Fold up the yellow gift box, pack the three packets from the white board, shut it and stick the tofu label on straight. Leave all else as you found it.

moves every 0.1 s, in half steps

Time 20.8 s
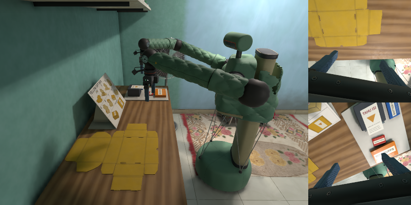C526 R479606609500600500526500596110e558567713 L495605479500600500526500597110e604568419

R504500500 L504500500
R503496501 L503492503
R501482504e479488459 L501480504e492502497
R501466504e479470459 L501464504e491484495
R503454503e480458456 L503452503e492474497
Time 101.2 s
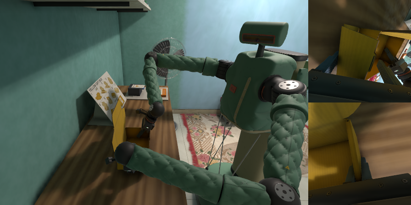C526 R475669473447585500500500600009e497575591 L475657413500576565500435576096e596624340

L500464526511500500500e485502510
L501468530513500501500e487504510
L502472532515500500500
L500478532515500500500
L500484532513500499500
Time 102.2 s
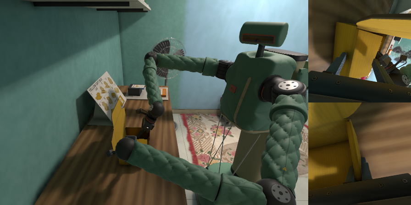C526 R475669473447585500500500600009e497575591 L475650423498565576500424565068e596627341

L501508502484490509500
L500508504475488512500
L500506506471488514500
L500506506469488514496
L500506504469490514500
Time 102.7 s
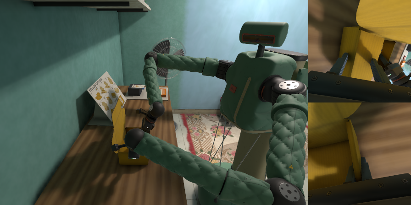C526 R475669473447585500500500600009e497575591 L475653423483580558500441581060e598622338

L500506506469490514500
L500508506467492515500e489476500
L501508504468492517497e486478503
L501510504470492516500e487486505
L500512504468494517496
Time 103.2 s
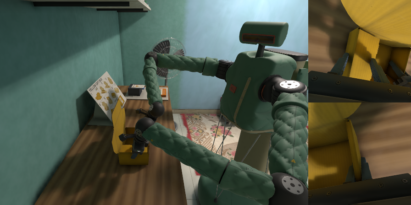C526 R475669473447585500500500600009e497575590 L475656424466589531500467595057e598615337

L501516502468496517500
L501518502470496516492
L499522498470498516500
L499526498474500517490
L500522494483500516489
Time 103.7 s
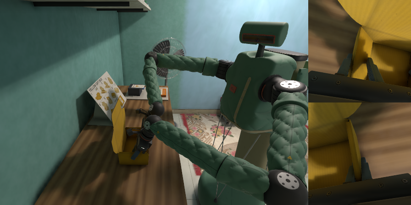C526 R475669474447585501500499600009e497575590 L474661422451587503500496600036e596613337

L502522495493500514486
L501518491
L503520492501500502490
L502520488502500499490
L501520491501500497491
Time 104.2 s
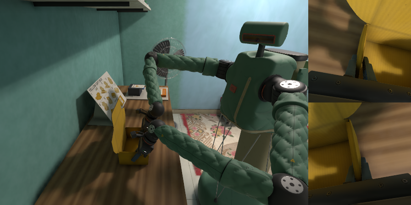C526 R475669474447585500500499600009e497575590 L474664420444583501501500600016e599616336

L501524491e495506504
L501530497
L502532499
L502530499
L502532499
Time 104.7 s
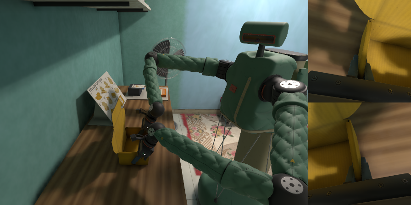C526 R475669473447585500500500600009e497576590 L474668419445584500500500600009e599616336

L500534500
hold
R498506501501498504517 L497528499500500504516
R497514499
R496524500504500505500 L497526497498500505500
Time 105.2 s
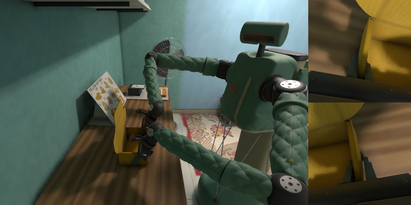C526 R475669473447585500499499600026e497576590 L475669419447585500500500600010e599616336

R494526502508500503500 L498528494493500505500
R495526504510502504500 L497528493491500506500
R493526505511502506500 L495528493490500506500
R493528505512502508500 L495530493490500508500
hold
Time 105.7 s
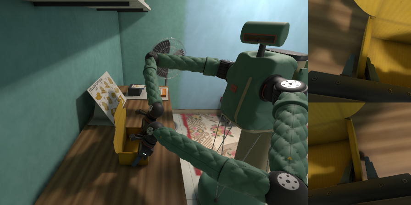C526 R475669474449586505498493600026e497575588 L475669418448585494501507600026e597616337

L496530495
hold
R493522503 L494526496
R493500503e498494484 L495504498
R493478503e500480489 L494482496
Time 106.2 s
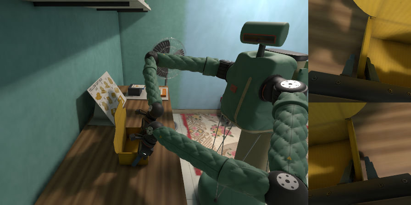C526 R475669474448585506499492600026e497575587 L475668417448585494501508600026e597615337

R494476502 L497478497
R503482503
hold
hold
hold
